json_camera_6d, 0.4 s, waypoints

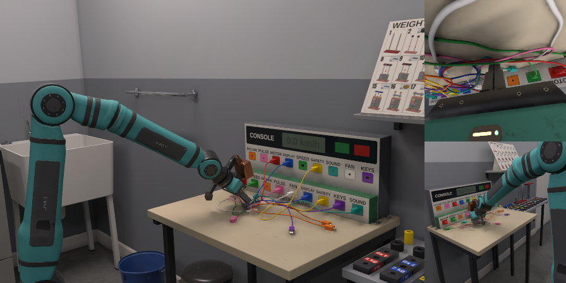R 129 215 1662, 64 61 47, -50 -14 86, 1. Camera 531, -4 -98 -18
{"arm": {"position": [0.129, 0.215, 1.662], "rotation": [-0.585, 0.782, -0.214, -0.497, -0.137, 0.857], "gripper": 0.001}}

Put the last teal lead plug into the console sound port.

{"arm": {"position": [0.128, 0.215, 1.660], "rotation": [-0.584, 0.782, -0.218, -0.494, -0.128, 0.860], "gripper": 0.014}}
